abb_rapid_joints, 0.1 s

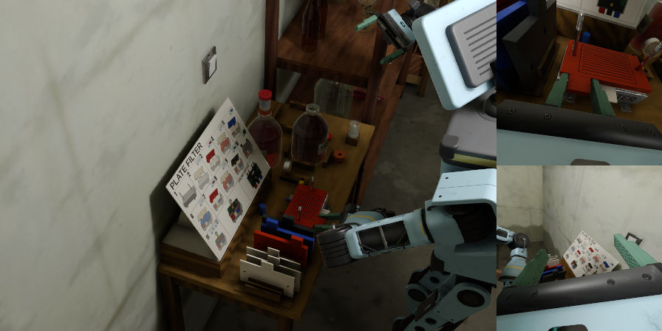R joints 59 59 -13 130 -79 47 -26, 393 -170 578, 47 88 -7, 81 -40 43, 110. L joints 68 17 -123 106 -14 -99 -57, 404 80 54, 92 6 -39, 7 -100 0, 38. Torso joints 510. Base. Camera 67 1290 1544, 31 -64 -71, -90 -44 0
T_ROB_R: MoveAbsJ [58.7,58.6,-13.3,130.1,-78.9,47.3,-25.9], vmax, fine, tool0;
T_ROB_R: g_MoveTo 110.0;
T_ROB_L: MoveAbsJ [68.0,17.2,-123.2,106.0,-14.2,-98.8,-56.9], vmax, fine, tool0;
T_ROB_L: g_MoveTo 37.7;
Set_torso [510.3];
Set_base [0.0,0.0,0.0];

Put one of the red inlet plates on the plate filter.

T_ROB_R: MoveAbsJ [58.6,58.6,-13.3,130.0,-78.9,47.3,-25.9], vmax, fine, tool0;
T_ROB_L: MoveAbsJ [67.9,17.1,-123.2,105.7,-14.4,-98.7,-56.7], vmax, fine, tool0;
T_ROB_L: g_MoveTo 50.0;
